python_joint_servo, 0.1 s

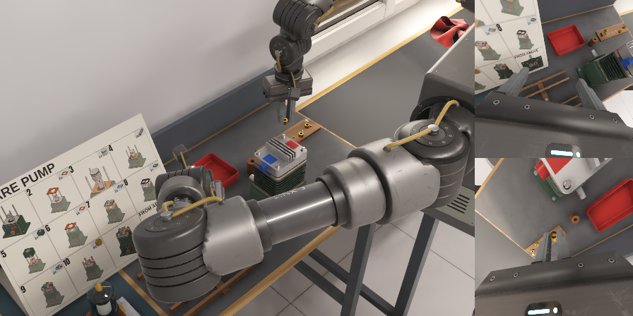R joints 100 5 -120 92 -60 9 -150, 520 -71 192, 0 0 -100, 55 83 0, 12. L joints 85 64 -114 118 -22 -16 -95, 519 280 196, 48 -46 -75, -69 -72 0, 94. Torso joints 851. Camera -101 934 1128, 45 -59 -67, -79 -61 0
right.servo_j([1.742, 0.094, -2.100, 1.603, -1.051, 0.157, -2.621])
right.gripper.move(0.012)
left.servo_j([1.486, 1.114, -1.989, 2.056, -0.389, -0.274, -1.650])
left.gripper.move(0.094)
torso.move(0.851)

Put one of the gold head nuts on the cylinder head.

right.servo_j([1.813, 0.021, -2.057, 1.659, -1.070, 0.204, -2.692])
right.gripper.move(0.009)
